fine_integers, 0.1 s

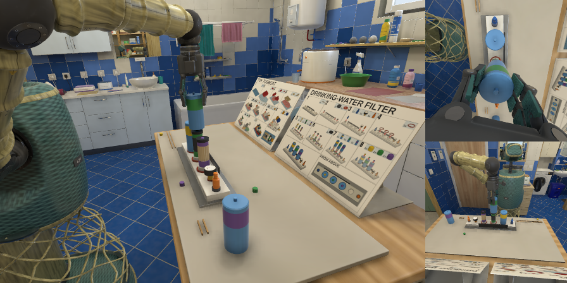R 652 -18 269, 1 1 -100, 100 -9 1, 53. Base. Camera 671 -818 431, 4 93 -37, 100 -6 -5
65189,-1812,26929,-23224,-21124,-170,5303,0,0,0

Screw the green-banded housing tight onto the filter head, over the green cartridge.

65111,-2110,25581,-23232,-21125,-128,4532,-1,1,0
